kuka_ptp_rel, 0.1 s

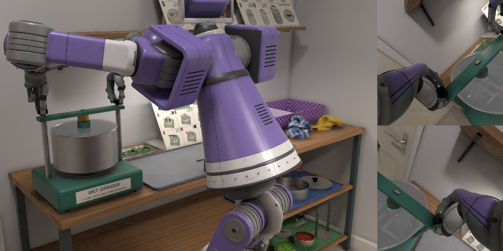R joints 112 27 -89 118 56 -96 96, 470 -21 315, 0 1 -100, 99 -14 0, 25, tips 14 24 125, 24 63 125, 6 65 124, -10 43 57. L joints 135 63 -118 106 87 -46 20, 529 242 315, 0 0 -100, -90 43 0, 24, tips 14 -26 124, 25 -66 125, 6 -65 125, -10 -41 60. Torso joints 481. Base. Camera -653 978 610, 60 -76 -26, -78 -62 0

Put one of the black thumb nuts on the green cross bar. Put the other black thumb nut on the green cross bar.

R: PTP_REL {A1 1.98, A2 -2.93, A3 -2.13, A4 -3.08, A5 3.60, A6 -2.88, A7 8.20}
R: GRIP(10.9)
L: PTP_REL {A1 -5.23, A2 -0.53, A3 6.36, A4 -4.34, A5 7.14, A6 -3.88, A7 -14.46}
L: GRIP(9.5)
L: SET_thumb({thumb_x 0.5, thumb_y 1.2, thumb_z 0.1})
L: SET_ring({ring_x 0.0, ring_y -0.5, ring_z -1.2})
